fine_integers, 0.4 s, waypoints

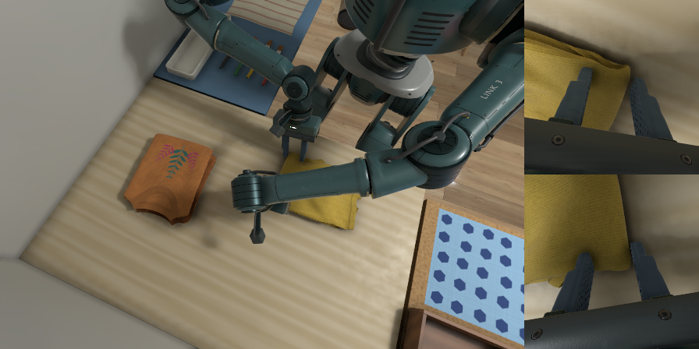R 339 -40 32, 26 26 -93, 26 -95 -19, 38. L 475 -3 32, -36 9 -93, 27 -94 -20, 38. Base. Camera 659 84 684, -31 -22 -93, -61 79 1
33920,-4029,3165,-28608,-3362,-4318,3807,47480,-261,3230,-29082,-4522,5268,3820,0,0,0

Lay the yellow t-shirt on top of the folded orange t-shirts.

33933,-4040,2204,-28602,-3361,-4321,3807,47485,-248,2185,-29087,-4515,5267,3820,10,13,3
